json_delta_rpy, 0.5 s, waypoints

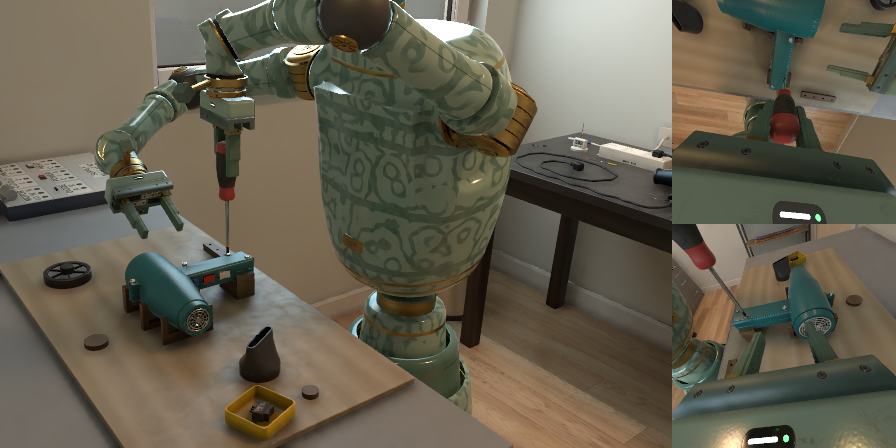R 473 -155 119, -1 91 -42, 100 2 1, 56. L 386 -63 242, 1 1 -100, -5 -100 -1, 29. Base. Camera 913 911 586, -57 -73 -37, -80 60 4

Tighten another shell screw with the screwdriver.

{"right": {"position": {"x": 0.3, "y": 0.0, "z": -0.1}}, "left": {"position": {"x": 0.9, "y": 1.0, "z": -4.5}, "rotation": {"roll": 0.0, "pitch": 0.8, "yaw": -68.9}, "grip": 0.01}, "base": {"forward": 0.0, "left": 0.1, "turn_left": 0.0}}
